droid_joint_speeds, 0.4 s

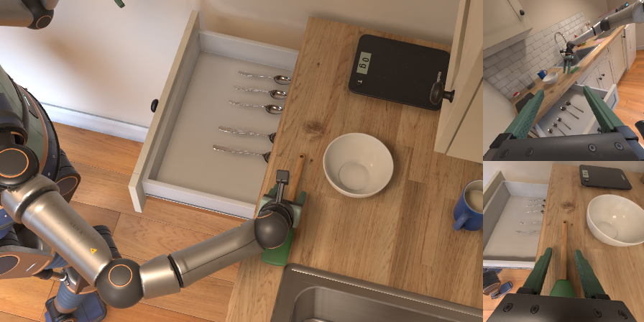R joints 80 77 -84 74 -55 58 -58, 533 -447 199, 52 46 -72, 68 -74 1, 46. L joints 42 7 4 108 85 -98 129, 449 57 384, 14 -97 -21, -93 -5 -37, 80. Torso joints 328. Camera 82 -1012 1740, 23 39 -89, 86 -50 0

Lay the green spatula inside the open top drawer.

[-0.03, -0.06, -0.01, -0.08, 0.04, -0.01, -0.05, 0.43, 0.00, 0.00, 0.00, 0.00, 0.00, 0.00, 0.00, 0.00, 0.000]
